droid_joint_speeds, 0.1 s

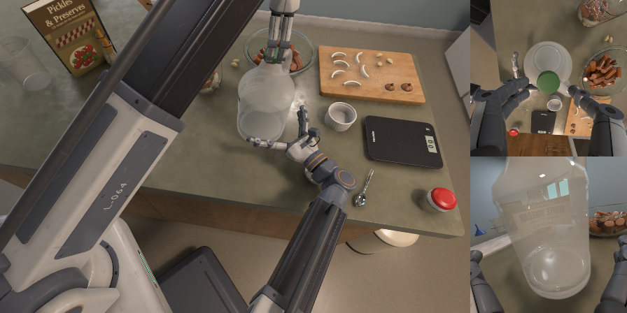R joints -18 72 210 95 -73 -10, 618 262 98, -1 100 0, 99 1 -16, 126, tips 0 -102 126, 12 102 129, -12 102 129. L joints 14 115 224 0 -114 -146, 622 315 317, 1 1 -100, 67 75 1, 61, tips 0 40 146, 12 -38 147, -12 -38 147. Torso joints 692. Camera 277 -5 667, 28 37 -88, 81 -59 1

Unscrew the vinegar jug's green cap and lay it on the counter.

[-0.09, 0.09, 0.170, -0.17, -0.47, 0.11, 0.00, 0.000, 0.000, 0.000, 0.000, 0.000, 0.000, 0.000, 0.000, 0.000, 0.00, 0.00, 0.000, 0.00, 0.00, 0.00, 0.51, 0.000, 0.000, 0.000, 0.000, 0.000, 0.000, 0.000, 0.000, 0.000, 0.000]
